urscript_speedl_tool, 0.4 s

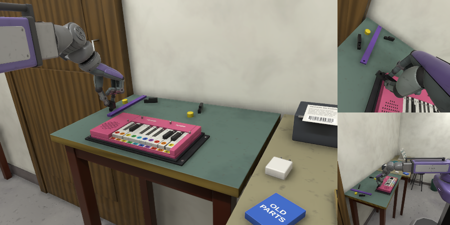R -206 266 803, -4 100 -4, 71 6 71, 0, tips 21 39 122, 22 61 122, 6 36 86, -9 32 78, -18 32 70. Base. Camera 1214, -3 37 93, 100 7 0

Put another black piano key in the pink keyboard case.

speedl(in_tool([-0.102, -0.015, 0.001, 0.07, 0.07, 1.37]), a=5)
rq_move(255)
set_thumb([0.000, 0.000, 0.000])
set_index([0.000, 0.000, 0.000])
set_middle([0.000, 0.000, 0.000])
set_ring([0.000, 0.000, 0.000])
set_little([0.000, 0.000, 0.000])
set_base([0.000, 0.000, 0.000])
